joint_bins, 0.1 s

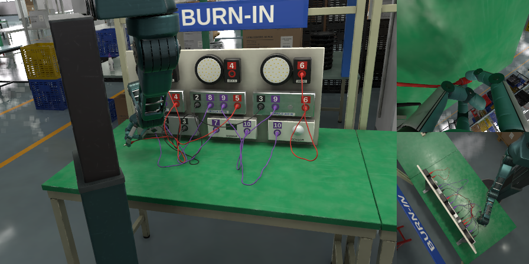R joints -87 37 65 -9 -103 -90, 52 503 68, -51 5 -86, -85 8 52, 22, tips 0 30 106, 13 7 148, -11 7 149. Torso joints 694. Base. Camera -152 -895 676, 32 87 -39, 93 -37 -7

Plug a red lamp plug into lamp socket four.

128 128 130 128 126 128 12 128 128 128 128 128 128 128 128 128 135 128 128 128
